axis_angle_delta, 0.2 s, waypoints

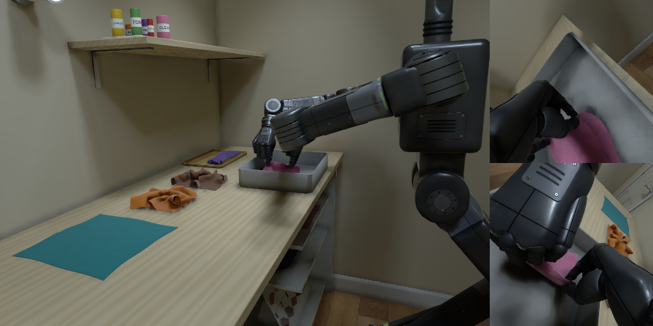R 524 -229 862, 0 0 -100, 0 100 0, 0, tips 15 36 124, 17 51 125, 6 45 63, -10 43 56, -22 42 51. L 429 -229 860, 21 1 -98, 0 100 1, 0, tips 14 -40 125, 16 -54 126, 6 -45 63, -10 -43 56, -22 -42 51. Base. Camera 100 1043 1191, 37 -90 -24, -93 -37 -2

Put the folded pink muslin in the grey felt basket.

right position: 0.0 -1.6 -1.4; rotation: -0.65 0.08 -0.75 0.7; thumb: 0.3 2.9 -1.3; index: 0.6 -2.9 -1.6; middle: 0.0 0.0 0.0; ring: 0.0 -0.1 0.0; little: 0.1 -0.1 0.0
left position: 0.1 -1.5 -1.3; rotation: -0.95 -0.31 -0.09 0.3; thumb: 0.5 -3.0 -1.5; index: 0.7 3.2 -1.7; middle: 0.0 0.0 0.0; ring: 0.0 0.0 0.0; little: 0.0 0.0 0.0
base: 0.0 0.0 0.0
